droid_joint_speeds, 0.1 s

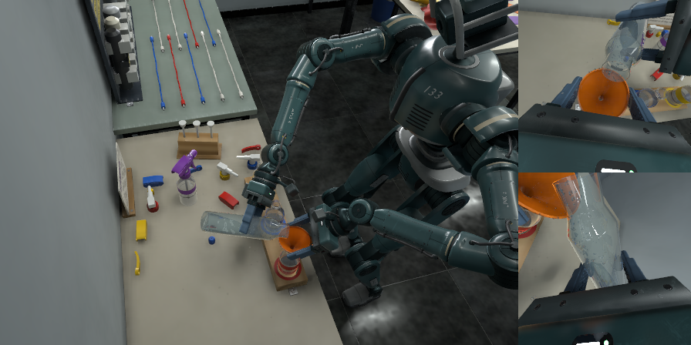R joints 100 -10 -135 59 9 -1 36, 630 177 200, 52 67 -52, 40 34 85, 55. L joints 97 63 -117 120 -146 41 -110, 526 231 187, 72 -20 -67, -28 -96 -1, 79. Torso joints 403. Base. Camera 785 681 1087, -21 -60 -78, -96 28 4

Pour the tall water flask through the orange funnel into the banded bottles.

[0.08, 0.00, -0.02, 0.05, 0.04, 0.01, 0.03, 0.55, 0.11, 0.03, 0.01, 0.05, 0.15, 0.04, -0.10, 0.33, 0.000, 0.000, 0.000, 0.00]
